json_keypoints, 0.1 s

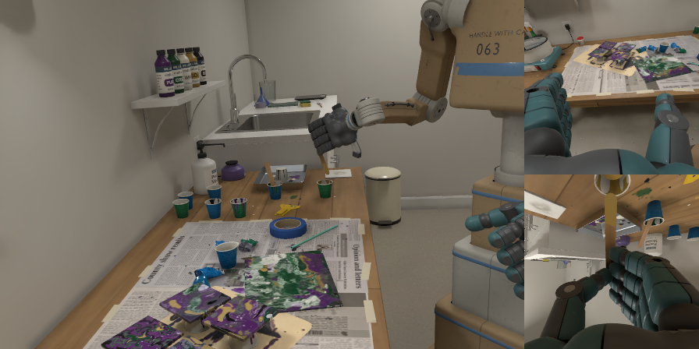R 229 -586 973, 1 -90 -43, 100 2 -1, 0, tips 0 -11 180, 43 6 183, 14 6 183, -14 6 183, -43 6 183. L 626 266 986, 68 -61 -42, -70 -71 -9, 156, tips 0 97 180, 43 -93 183, 14 -93 183, -14 -93 183, -43 -93 183. Camera 1302 610 1323, -54 -79 -28, -81 58 -9
{"right": {"points": [228.0, -477.8, 1025.0, 219.3, -586.4, 973.6, 239.3, -586.0, 973.3], "thumb": [0.0, -11.3, 179.6], "index": [42.7, 6.3, 183.3], "middle": [14.2, 6.3, 183.3], "ring": [-14.2, 6.3, 183.4], "little": [-42.7, 6.2, 183.3]}, "left": {"points": [544.7, 339.4, 1036.2, 564.4, 203.7, 978.2, 687.3, 329.1, 994.4], "thumb": [0.0, 96.6, 180.2], "index": [42.7, -93.4, 183.4], "middle": [14.2, -93.4, 183.4], "ring": [-14.2, -93.4, 183.4], "little": [-42.7, -93.4, 183.4]}}

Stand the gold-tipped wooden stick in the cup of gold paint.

{"right": {"points": [228.2, -478.0, 1025.0, 219.5, -586.5, 973.6, 239.6, -586.2, 973.3], "thumb": [0.0, 5.7, 171.1], "index": [42.7, -0.7, 180.4], "middle": [14.2, -0.7, 180.4], "ring": [-14.2, -0.7, 180.4], "little": [-42.7, -0.7, 180.4]}, "left": {"points": [544.8, 339.4, 1036.4, 564.4, 203.7, 978.2, 687.3, 329.2, 994.5]}}
